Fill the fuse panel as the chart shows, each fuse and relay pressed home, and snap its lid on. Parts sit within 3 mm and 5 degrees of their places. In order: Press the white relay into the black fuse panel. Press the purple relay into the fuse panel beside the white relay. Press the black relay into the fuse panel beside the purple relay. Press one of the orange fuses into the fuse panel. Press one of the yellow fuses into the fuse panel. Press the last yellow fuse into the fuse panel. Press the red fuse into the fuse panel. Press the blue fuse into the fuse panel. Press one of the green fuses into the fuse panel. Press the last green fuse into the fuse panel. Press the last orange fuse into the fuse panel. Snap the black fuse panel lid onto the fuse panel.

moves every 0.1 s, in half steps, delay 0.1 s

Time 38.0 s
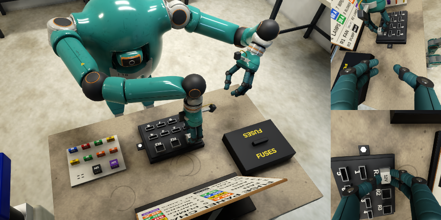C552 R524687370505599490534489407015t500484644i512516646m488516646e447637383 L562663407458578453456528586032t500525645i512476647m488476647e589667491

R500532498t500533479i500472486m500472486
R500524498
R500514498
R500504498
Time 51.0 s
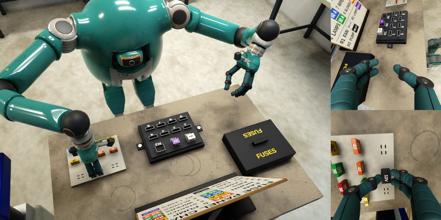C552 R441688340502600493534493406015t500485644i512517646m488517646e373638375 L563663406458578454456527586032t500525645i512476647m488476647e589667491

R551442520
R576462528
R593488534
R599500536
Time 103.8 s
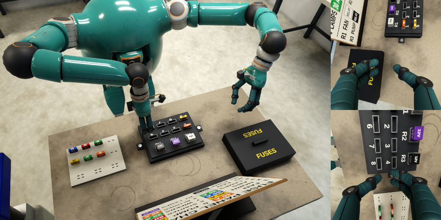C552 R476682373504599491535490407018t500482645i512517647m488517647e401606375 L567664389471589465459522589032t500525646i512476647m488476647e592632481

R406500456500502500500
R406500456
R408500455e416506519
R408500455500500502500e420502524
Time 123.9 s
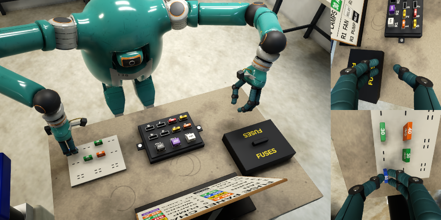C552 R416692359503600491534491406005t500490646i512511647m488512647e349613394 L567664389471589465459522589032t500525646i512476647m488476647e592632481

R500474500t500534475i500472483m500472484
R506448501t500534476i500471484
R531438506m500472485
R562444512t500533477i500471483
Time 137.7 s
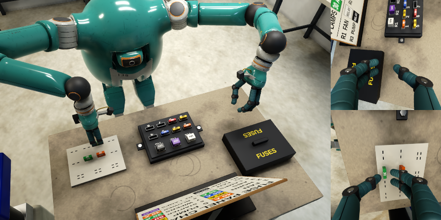C552 R438688366503600491534490406019t500481646i512517647m488517646e365609384 L567664389471589465459522589032t500525646i512476647m488476647e592632481

R500524500i500494500m500496501
R498522500t500505500i500494500m500495500
R500514500t500505500i500494500m500494500
Rt500505500i500494500m500494500
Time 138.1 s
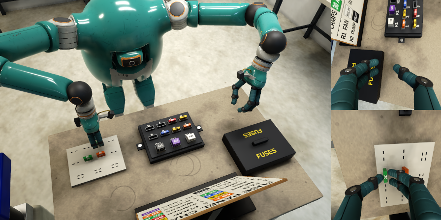C552 R438692366503600491534490406008t500487646i512511647m488513647e366611383 L567664389471589465459522589032t500525646i512476647m488476647e592632481

Rt500505500i500494500m500494500
Rt500507497i500494497m500494497
Rt500521488i500483491m500484491
R498496500t500533478i500474484m500475485
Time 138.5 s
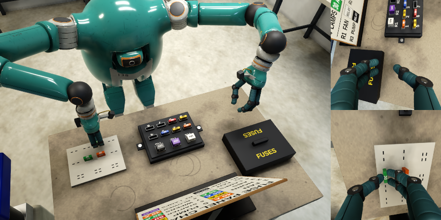C552 R438692366503600491534490406004t500489646i512509647m488510647e366611383 L567664389471589465459522589032t500525646i512476647m488476647e592632481

R500472500t500535475i500471483m500472484
R506448501
R530438510e521466503
R559444519t500533477
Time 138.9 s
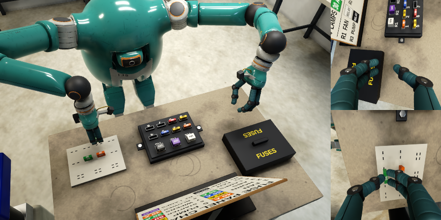C552 R440683367504600491534490406002t500490645i512509647m488510646e367606384 L567664389471589465459522589032t500525646i512476647m488476647e592632481

R584466525i500471483
R601490531
R605500533e606488474
R603502533e605486484
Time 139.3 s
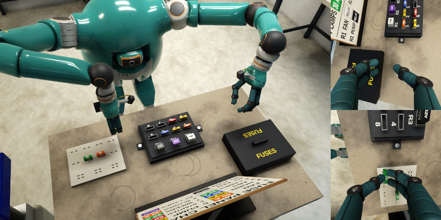C552 R461679373503600491534490406002t500490645i512509647m488510646e387602379 L567664389471589465459522589032t500525646i512476647m488476647e592632481

R603500533
R603500531
R603500531
R599502532e602502511
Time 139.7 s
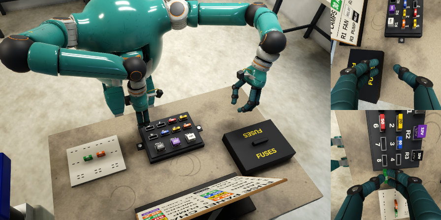C552 R481679380503600491534490406002t500490645i512509647m488510646e405602377 L567664389471589465459522589032t500525646i512476647m488476647e592632481

R576512524498500498500
R548520516
R521518505
hold
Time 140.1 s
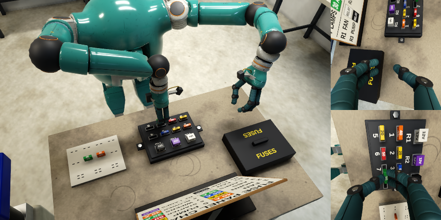C552 R496682384503599490534489406002t500490645i512509647m488510646e423604379 L567664389471589465459521589032t500525646i512476647m488476647e592631481

hold
hold
hold
R500504500502504500500
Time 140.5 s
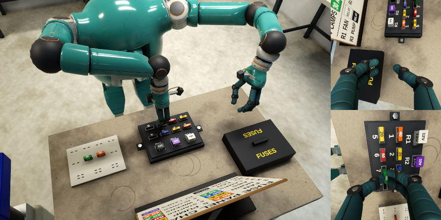C552 R496682384503599490534489406002t500490645i512509647m488510646e423604379 L567664389471589465459522589032t500525646i512476647m488476647e592631481

R500510500504510499500
R500516500
R500518500
R500518500
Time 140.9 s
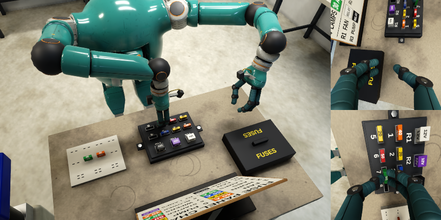C552 R496684384503600491529491405002t500490645i512509647m488510646e423605379 L567664389471589465459522589032t500525646i512476647m488476647e592631481

R500518500
R500520500
R500522500
R498524500
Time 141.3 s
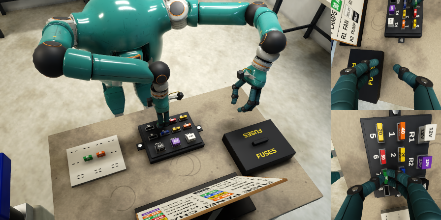C552 R496687384504600491530490405002t500490644i512509647m488510646e424607378 L567664389471589465459522589032t500525646i512476647m488476647e592631481

R498526500
R500522500
hold
R500514498
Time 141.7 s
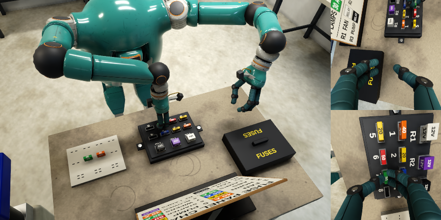C552 R496688384504599491529490405002t500491644i512509646m488510646e424607378 L567664389471589465459522589032t500525646i512476647m488476647e592631481

R498506498
R498500500
R500496500
R500494500
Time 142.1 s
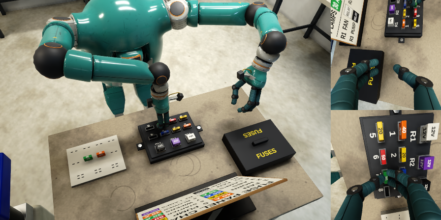C552 R496688384503600491530491405002t500490644i512509646m488510646e424607378 L567664389471589465459522589032t500525646i512476647m488476647e592631481

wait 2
R500498500t500527484i500478488m500478489
R500500500t500510496i500492497m500492497
Rt500499500i500501500m500501500
R500498500t500498500i500502500m500502500
Rt500497500i500503500m500503500
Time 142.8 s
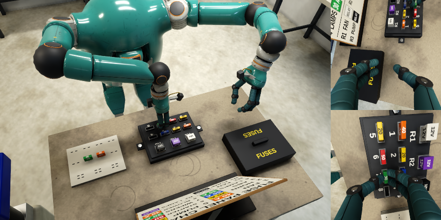C552 R496688384503600491529491405007t500488645i512511647m488512647e424607378 L567664389471589465459522589032t500525646i512476647m488476647e592631481

R498494498t500501499i500499499m500499499
R489476495t500497500i500504500m500504500e486482504
R476462489t500495500i500506500m500504500e472474504
R448470474m500505500e447484495
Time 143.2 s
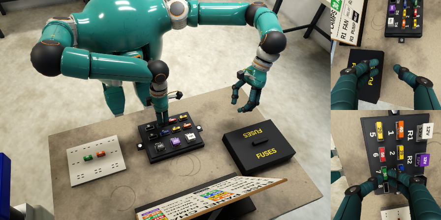C552 R494683383503600491529491405012t500485645i512514647m488515646e421604378 L567664389471589465459522589032t500525646i512476647m488476647e592631481

R422488460500498502500e420494488
R409498451e410500489
R407502452e404502494
R409500451500498500500e403504500
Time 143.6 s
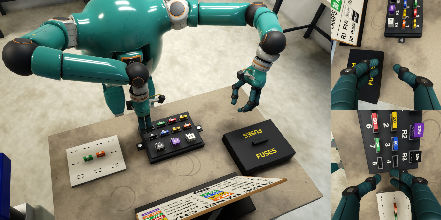C552 R475681373503600491530491405019t500482645i512517647m488517646e402603376 L567664389471589465459522589032t500525646i512476647m488476647e592631481

R409500451e408506506
R407500452e411508512
R409500453498498500500e413512515
R407502452e416512521
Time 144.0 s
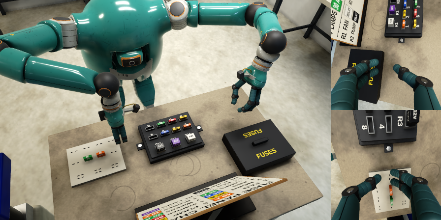C552 R455682363503600491532491406019t500481645i512517647m488517646e381606379 L567664389471589465459522589032t500525646i512476647m488476647e592632481

R409500451500498502500e422510524
R409504453500498502500e431514525
R418506456e439512526
R442526469500498500500
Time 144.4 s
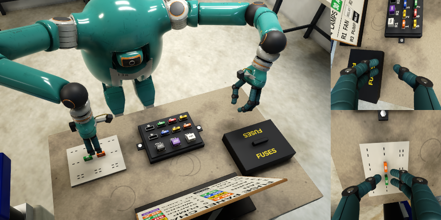C552 R435683353503600491533491406019t500481645i512517647m488517646e365608384 L567664389471589465459522589032t500525646i512476647m488476647e592632481

R474536483
R491526493
hold
hold
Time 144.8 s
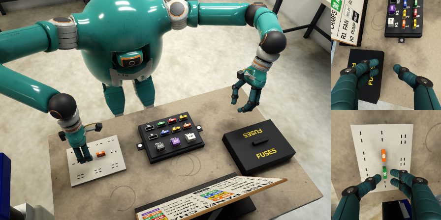C552 R431688351504600491534490406019t500481645i512517647m488517646e363611385 L567664389471589465459522589032t500525646i512476647m488476647e592632481

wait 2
R502510500
R502520500t500503501i500495500m500497501
R500524500t500504501m500496501
R500520500t500504500i500495500m500495500
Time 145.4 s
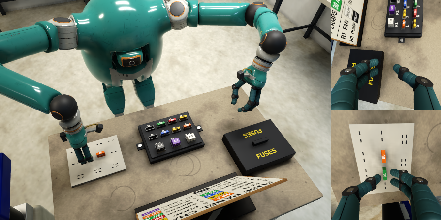C552 R431690351503600491534491406016t500483645i512516647m488517647e363612384 L567664389471589465459522589032t500525646i512476647m488476647e592632481

R500512502t500506500i500494500m500494500
Rt500506500i500495500m500494500
Rt500505500i500494500m500494500
Rt500506497i500494498m500494498
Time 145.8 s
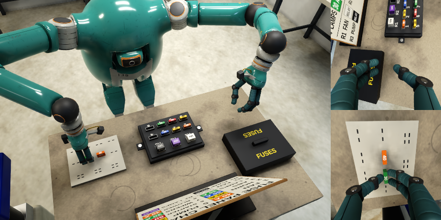C552 R431692351503600491534490406006t500488646i512511647m488511648e364612384 L567664389471589465459522589032t500525646i512476647m488476647e592632481

Rt500520489i500484492m500484492
R498498498t500532479i500475485m500475485
R500474498t500535475i500472483m500472483
R506446501t500535476
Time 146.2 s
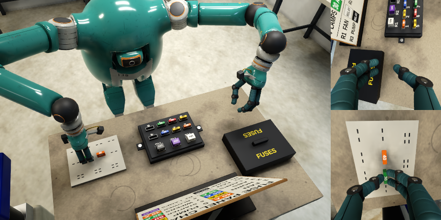C552 R431692351503600491534491406002t500489645i512509646m488509646e363612384 L567664389471589465459522589032t500525646i512476647m488476647e592632481

R530436512i500472484m500472484
R557442521e543472488
R584466527e566474477
R599490534e583482471
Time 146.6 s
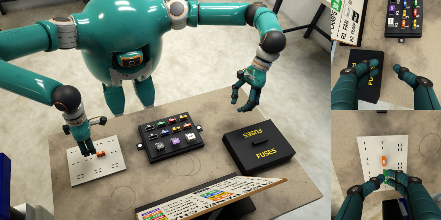C552 R440679354504600491534490406002t500490645i512509646m488509646e371606382 L567664389471589465459522589032t500525646i512476647m488476647e592631481

R604502537e591488472
R604500537e594488478
R604500537
R604500537
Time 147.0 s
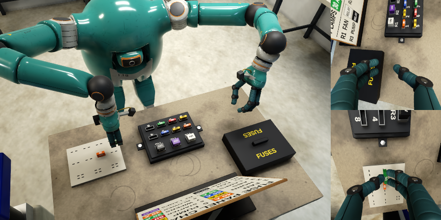C552 R463679362503600491534490406002t500490645i512509646m488509646e392604377 L567664389471589465459522589032t500525646i512476647m488476647e592631481

R601502535
R597502534e595498502
R574512527
R546520516
